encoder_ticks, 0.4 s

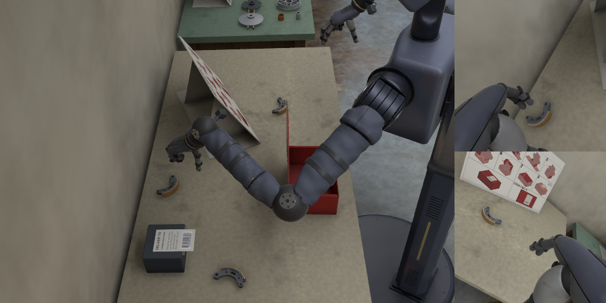R joints 37 95 -43 128 85 -46 7, 419 -329 203, 0 0 -100, 87 50 0, 96, tips 15 -12 123, 24 106 124, 6 106 125, -10 40 67, -21 39 59. L joints 25 55 -13 96 52 -71 13, 567 425 136, 0 -1 -100, -100 1 0, 73, tips 15 -5 125, 24 -92 125, 6 -94 125, -10 -40 66, -22 -39 60. Torso joints 698. Base. Camera -235 1246 1251, 45 -57 -69, -82 -56 -7
2467,3126,1558,3505,3018,1524,2126,96,15,-12,123,24,106,124,6,106,125,-10,40,67,-21,39,59,2330,2676,1897,3141,2636,1242,2191,73,15,-5,125,24,-92,125,6,-94,125,-10,-40,66,-22,-39,60,698,0,0,2048

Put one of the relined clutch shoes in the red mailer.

2467,3126,1558,3505,3018,1523,2126,96,15,-12,123,24,106,124,7,106,125,-10,40,67,-21,39,59,2390,2641,1868,3005,2661,1284,2071,50,15,-15,124,24,-79,125,6,-80,125,-10,-41,66,-21,-39,60,698,0,0,2048
